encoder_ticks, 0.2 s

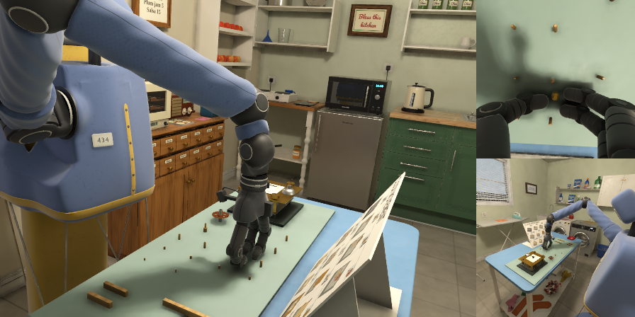R joints 125 23 -126 108 -61 24 73, 734 -93 12, 0 0 -100, -13 99 0, 21, tips 0 -23 159, 15 22 161, -15 18 160. Torso joints 455. Base. Camera 1141 -782 472, -53 81 -26, 82 57 8
3467,2314,613,3278,1355,2316,2882,21,0,-23,159,15,22,161,-15,18,160,455,0,0,2048

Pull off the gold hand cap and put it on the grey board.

3466,2314,613,3278,1355,2315,2883,30,0,-29,159,15,23,160,-15,22,160,455,0,0,2048
